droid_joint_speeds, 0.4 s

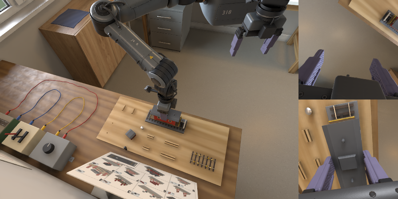R joints 91 66 -112 118 -70 -9 70, 379 -344 908, 0 0 -100, -93 36 0, 57. L joints 141 4 -104 113 -58 42 -154, 316 -55 1201, 0 0 -100, 0 -100 0, 94. Torso joints 617. Base. Camera 773 -367 1611, -56 -7 -83, 1 100 -9

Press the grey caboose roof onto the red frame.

[-0.08, -0.03, -0.02, -0.05, 0.08, -0.05, -0.03, 0.50, 0.00, 0.01, 0.00, 0.01, 0.00, 0.00, 0.00, 0.00, -0.001, 0.000, 0.000, 0.000]
